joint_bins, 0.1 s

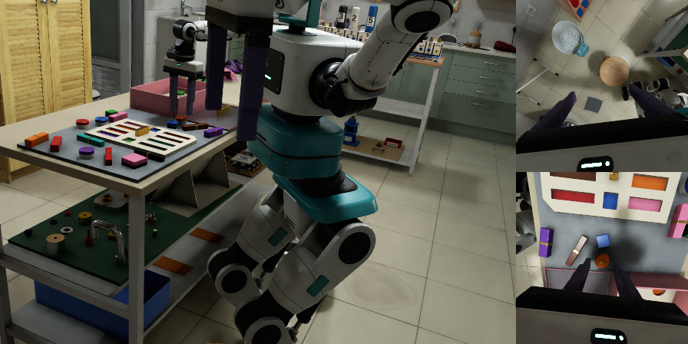R joints 77 115 -76 133 -85 88 -21, 231 -453 63, 0 0 -100, 64 -77 0, 54. L joints -13 132 22 75 129 -103 2, 405 472 324, 0 0 -100, 0 -100 0, 128. Torso joints 256. Base. Camera 629 1069 508, -39 -84 -38, -92 38 10

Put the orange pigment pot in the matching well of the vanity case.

125 128 123 128 123 122 128 107 128 128 128 128 128 128 128 255 128 128 128 128
